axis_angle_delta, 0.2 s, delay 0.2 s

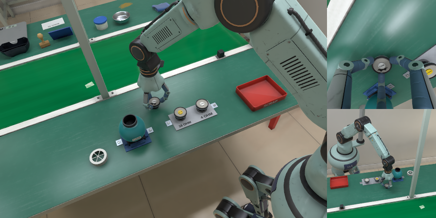R 529 86 35, 0 0 -100, -99 17 0, 42, tips 0 -28 146, 26 15 145, -25 15 145. Base. Camera 57 443 709, 48 -41 -78, -72 -69 -8

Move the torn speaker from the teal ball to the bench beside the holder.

position: 0.0 0.0 -0.2; rotation: -0.11 -0.96 0.27 0.2; gripper: 4.6; thumb: 0.0 -0.3 0.0; index: 0.3 0.1 0.0; middle: -0.3 0.1 0.0
base: 0.0 0.0 0.0
